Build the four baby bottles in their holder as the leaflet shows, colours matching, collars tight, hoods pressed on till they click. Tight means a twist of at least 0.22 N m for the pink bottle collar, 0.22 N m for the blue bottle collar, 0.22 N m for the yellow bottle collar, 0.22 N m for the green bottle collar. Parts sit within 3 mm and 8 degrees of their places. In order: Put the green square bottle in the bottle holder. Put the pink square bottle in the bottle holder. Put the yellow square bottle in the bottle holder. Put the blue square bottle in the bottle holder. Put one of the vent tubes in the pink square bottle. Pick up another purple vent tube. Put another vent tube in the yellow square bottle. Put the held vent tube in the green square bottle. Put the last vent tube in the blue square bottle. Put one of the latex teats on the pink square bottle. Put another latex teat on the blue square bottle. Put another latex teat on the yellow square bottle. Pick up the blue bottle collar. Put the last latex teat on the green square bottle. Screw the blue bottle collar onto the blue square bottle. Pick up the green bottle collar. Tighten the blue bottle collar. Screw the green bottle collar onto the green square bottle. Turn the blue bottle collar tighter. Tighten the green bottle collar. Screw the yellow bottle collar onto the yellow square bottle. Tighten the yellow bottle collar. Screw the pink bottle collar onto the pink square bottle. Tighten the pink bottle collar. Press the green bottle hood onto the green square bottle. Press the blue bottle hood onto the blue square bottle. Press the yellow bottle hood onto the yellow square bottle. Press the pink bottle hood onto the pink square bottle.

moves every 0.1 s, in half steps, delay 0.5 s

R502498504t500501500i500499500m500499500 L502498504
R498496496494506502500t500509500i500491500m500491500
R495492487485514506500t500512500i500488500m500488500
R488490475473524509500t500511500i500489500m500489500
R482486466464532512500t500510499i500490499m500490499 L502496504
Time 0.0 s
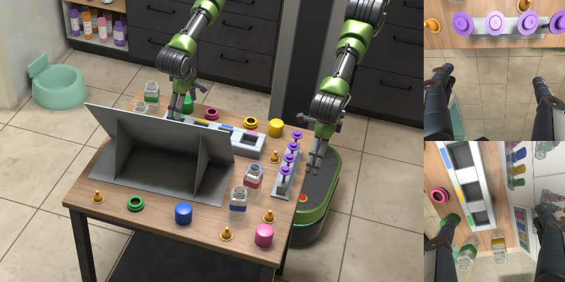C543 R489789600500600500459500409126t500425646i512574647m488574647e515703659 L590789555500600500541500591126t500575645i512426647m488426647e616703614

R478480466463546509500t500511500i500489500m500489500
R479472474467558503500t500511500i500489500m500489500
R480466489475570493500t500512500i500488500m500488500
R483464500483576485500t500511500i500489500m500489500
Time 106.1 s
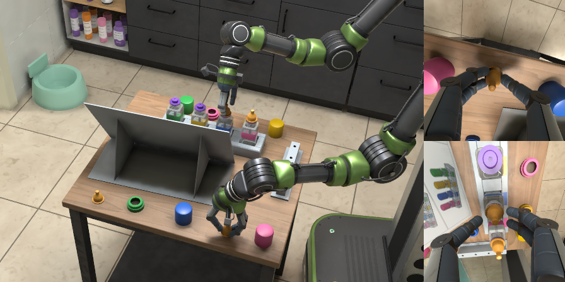C543 R523785603503600503530497595039t500472645i512528647m488528647e609751633 L523814505500600500401500517018t500517645i512484647m488482647e624764525

R587508609498522500500 L568400596500520496500
R583530603500522500500 L577424611500524496500
R570556588500518500500 L584452621500528496500
R555572569500514500500 L586474627500532496500
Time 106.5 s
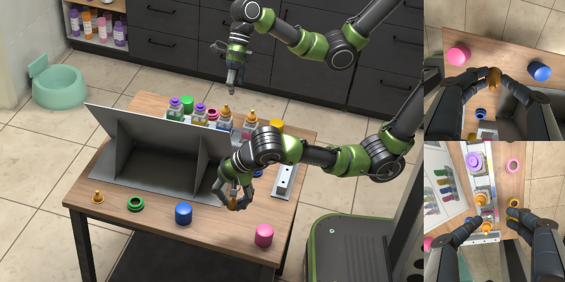C543 R530770612501600502535498594039t500472645i512528647m488527647e610753636 L526790510500600500402500520017t500517645i512484646m488483646e623763526

R535574542500510500500 L581488635500536496500
R519564521 L571496640500540496500
R508542507 L551500647502542496500
L528502651502542496500
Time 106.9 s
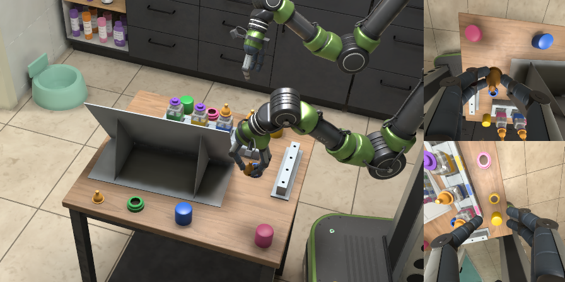C543 R544772630500600500546500589039t500472645i512528647m488527647e624760643 L537773526501600499405501531017t500517645i512484646m488483646e625764529

L492500651502538498500
L459500647500532498500
L426500635500524498500
L406500622500518498500
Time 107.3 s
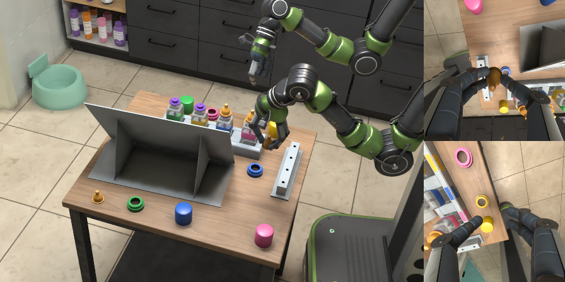C543 R550784638500600500551500586039t500472645i512528647m488527647e636764645 L551771549502600497414503550017t500517644i512484646m488483646e633766534

L389500607
L378500598500506500500
L372502590500504500500
L369506589
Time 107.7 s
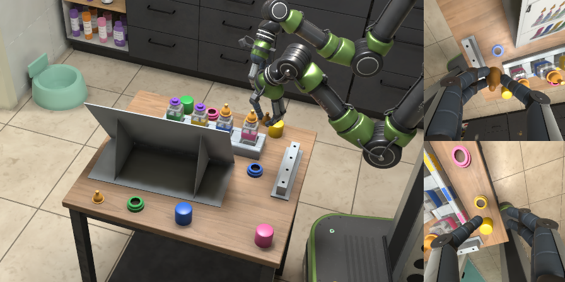C543 R550785638500600500551500586039t500472645i512528647m488527647e637765645 L548771574503600496426505568016t500517644i512484646m488483646e628765540

L375514584502504502500
L385524578
L414538558
L444544538
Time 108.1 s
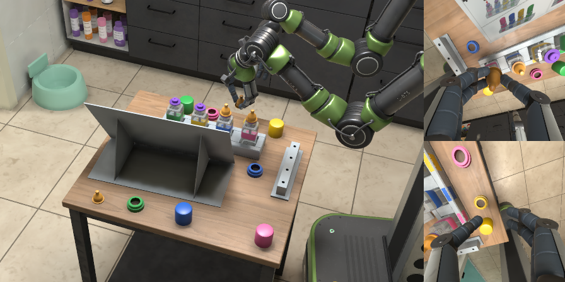C543 R550785638500600500551500586039t500472645i512528647m488527647e637765645 L529771593505600495431507572016t500517644i512484646m488483646e611757550

L473536518500500502500
hold
hold
hold
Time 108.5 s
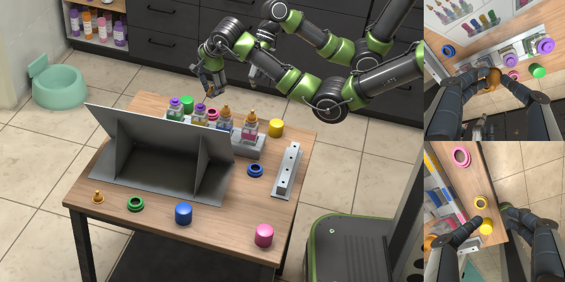C543 R550785638500600500551500586039t500472645i512528647m488527647e637765645 L508774607505600495432507573016t500517644i512484646m488483646e593743560

hold
hold
hold
L502500498
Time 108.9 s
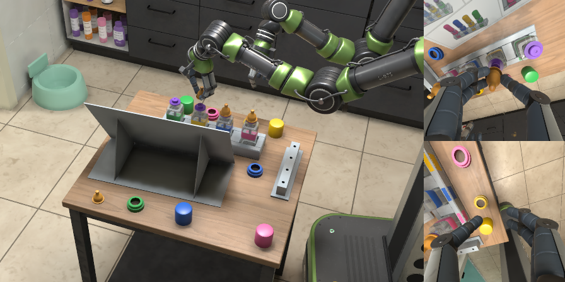C543 R550785638500600500551500586039t500472645i512528647m488527647e637765645 L502780611505600495432507573016t500517644i512484646m488483646e588737563

R502498498 L502500496
hold
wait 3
L502502498
L502506498
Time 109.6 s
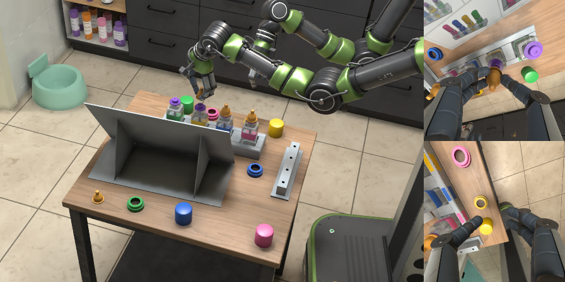C543 R550785638500600500551500586039t500472645i512528647m488527647e637765645 L502780611504600495432507573016t500517644i512484646m488483646e589738563

L500512498502500500500
L500512498
L500514498
L502512498
L502512498
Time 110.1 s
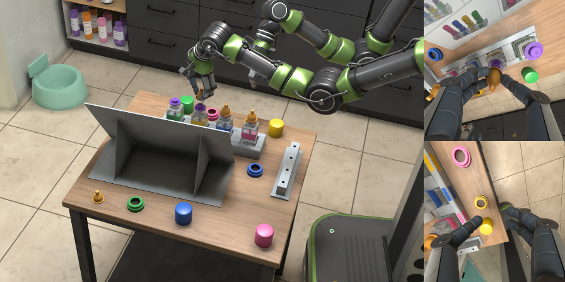C543 R550785638500600500551500586039t500472645i512528647m488527647e637765645 L502780610504600495432507573016t500517644i512484646m488483646e589738563

L500512498
L500512498
L502512498
L502512498
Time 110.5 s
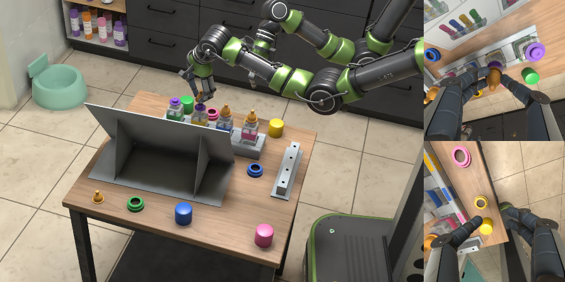C543 R550785638500600500551500586039t500472645i512528647m488527647e637765645 L502783610505600496432506573016t500517644i512484646m488483646e589738562

L502512498
L502512498
L502512500
L504514500
